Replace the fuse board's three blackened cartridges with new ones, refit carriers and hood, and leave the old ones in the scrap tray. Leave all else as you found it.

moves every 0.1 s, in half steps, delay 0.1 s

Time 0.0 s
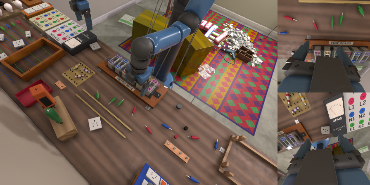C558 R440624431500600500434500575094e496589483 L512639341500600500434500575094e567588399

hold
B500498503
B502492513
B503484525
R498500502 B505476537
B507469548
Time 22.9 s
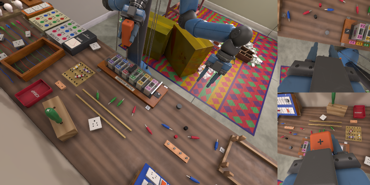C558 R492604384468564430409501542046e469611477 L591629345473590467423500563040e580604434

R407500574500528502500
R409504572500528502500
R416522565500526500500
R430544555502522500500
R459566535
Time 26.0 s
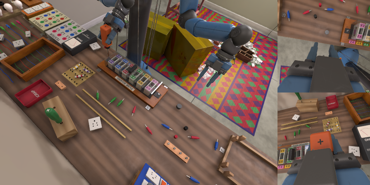C558 R468626404451563440423501564046e451612500 L592628346473590467423500563040e580604435

R497520495
R497520495
R497518495
R496518497
R496518497
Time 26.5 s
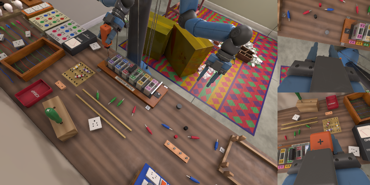C558 R468626404451564440423500563046e451612500 L591628346473590467423500563040e580604435

R496516497
hold
R497516495
hold
hold
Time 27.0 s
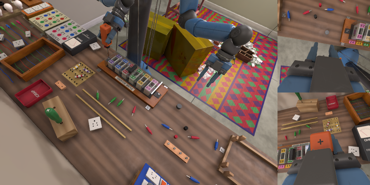C558 R467625403451564440423500563046e452612500 L591628346473590467423500563040e580604435

R496518497
hold
hold
hold
hold
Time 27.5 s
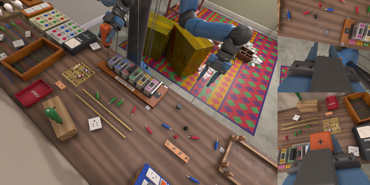C558 R468625404452564440423501563046e452612500 L592628346473590467423500563040e580604435

hold
hold
R498508500 L479502505502500498500
R500492500 L456504514
R498464500 L430504523502500498500
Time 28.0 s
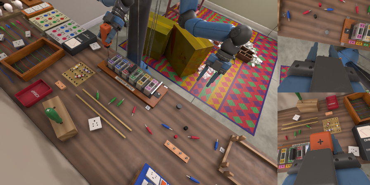C558 R468625404451564440423500563046e451612500 L589629347474591467423500563040e578605436

R498434500 L415504531
R498414498 L410504538502500498500
R494408487 L408504538
R478434455500504502500 L408506536502500498500
R460468424500508502500 L406508533
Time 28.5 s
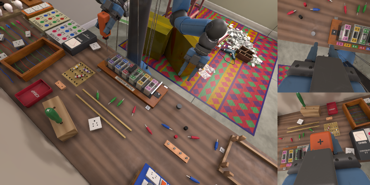C558 R466606401452564440423501563046e459613489 L565630356475592469422501563040e568610447

R452490409500510500500 L406508533502500498500
R450498406500508500500 L406506535
R450500408498508500500 L406504535502500500500
R452500410498508500500 L406504537504500501500
R454500411500508500500 L406506537
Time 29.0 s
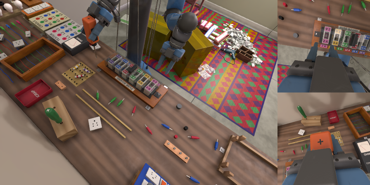C558 R452604376446564445429500570046e465611470 L539632365477593471422501563040e562611455

R454500409500508500500 L408506536502502498500
R452502407498508500500 L408504536502502498500
R452502407498508500500 L408508536
R452500409500508500500 L423522530502500500500
R452500409500508500500 L442536524
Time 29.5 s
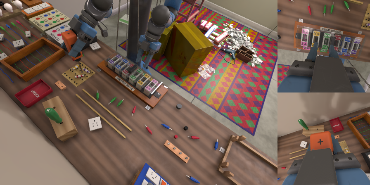C558 R439604351442564450435500576046e464603448 L514634375478594473422501563040e558612458

R454500409498508500500 L470538514502500500500
R456500409498508500500 L491532505
R456502409500506500500 L500516500
R454506411500506500500
R454520425498506500500 L500500500
